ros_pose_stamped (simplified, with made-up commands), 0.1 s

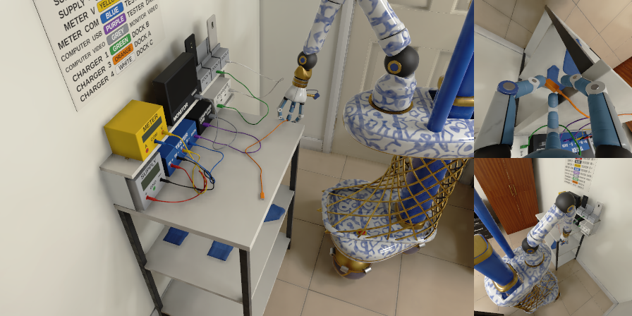R 439 -4 807, 24 24 -94, 14 95 28, 30, tips 0 -22 146, 20 12 147, -20 12 147. Base. Camera 467 1266 1749, 11 -73 -67, -99 -11 -4
pose: {position: {x: 0.4392, y: -0.0038, z: 0.8066}, orientation: {x: 0.089, y: 0.981, z: 0.134, w: 0.109}}
gripper: {position: 0.0296}
thumb: {thumb_x: 0.0000, thumb_y: -0.0224, thumb_z: 0.1464}
index: {index_x: 0.0196, index_y: 0.0118, index_z: 0.1468}
middle: {middle_x: -0.0200, middle_y: 0.0116, middle_z: 0.1467}
base: {forward: 0.0000, left: 0.0000, turn_left: 0.000}

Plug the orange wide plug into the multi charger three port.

pose: {position: {x: 0.4406, y: -0.0034, z: 0.8027}, orientation: {x: 0.089, y: 0.981, z: 0.136, w: 0.110}}
gripper: {position: 0.0301}
thumb: {thumb_x: 0.0000, thumb_y: -0.0221, thumb_z: 0.1464}
index: {index_x: 0.0195, index_y: 0.0117, index_z: 0.1467}
middle: {middle_x: -0.0203, middle_y: 0.0116, middle_z: 0.1466}
base: {forward: 0.0000, left: -0.0001, turn_left: 0.000}
